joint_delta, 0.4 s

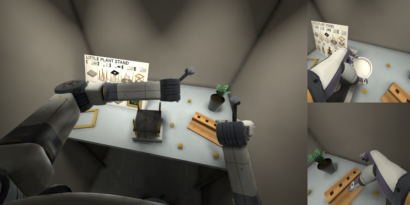R joints 6 13 -17 130 -32 -102 103, 499 -270 993, 64 6 -76, 9 -100 0, 96, tips 15 -12 123, 21 106 124, 4 106 125, -13 107 122, -28 104 102. L joints 71 22 -82 106 27 -96 130, 589 18 1030, 33 -35 -88, -72 -69 0, 53, tips 16 -1 125, 15 -93 125, 6 -43 66, -10 -41 58, -20 -37 57. Torso joints 771. Base. Camera 127 15 1480, 65 13 -75, 19 -98 0

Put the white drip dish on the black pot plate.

R501500499500499499500500t500500500i500500500r500500500 L498670524666554621367485t501484500i501516501m500500500r500500500l501500500 B500500500
